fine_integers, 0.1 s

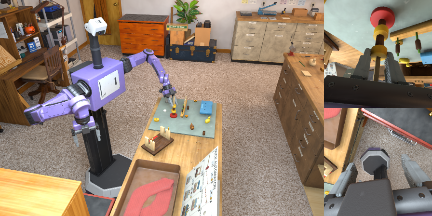R 418 -482 333, 0 0 -100, -57 -82 0, 94. L 468 306 123, 54 -23 -81, 39 92 0, 31. Base. Camera 1206 -1054 1130, -44 70 -56, 85 52 -1
41808,-48158,33308,-29964,9343,-8,9400,46788,30635,12265,4982,24699,-1588,3066,0,0,0

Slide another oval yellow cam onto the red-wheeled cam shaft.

41814,-48167,33298,-29965,9343,-4,9400,46804,30625,11917,4976,24701,-1585,11,0,0,0
